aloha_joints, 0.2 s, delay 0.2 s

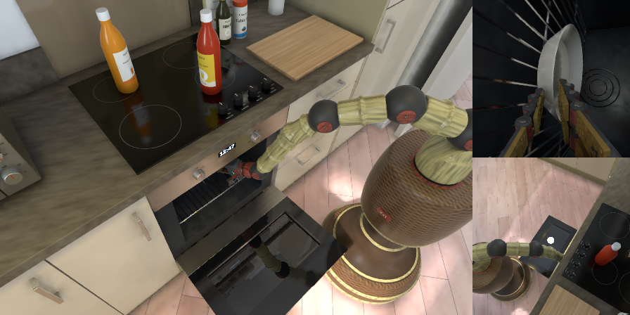R joints 44 75 28 54 18 -42 83, 620 -642 226, 49 -75 -44, 23 -37 90, 20. Torso joints 138. Camera 963 164 1394, -32 -53 -78, -86 51 0
[0.762, 1.306, 0.491, 0.945, 0.314, -0.737, 1.446, 0.15, 0.138]

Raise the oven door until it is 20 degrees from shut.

[0.743, 1.146, 0.612, 1.122, 0.283, -0.866, 1.499, 0.20, 0.138]
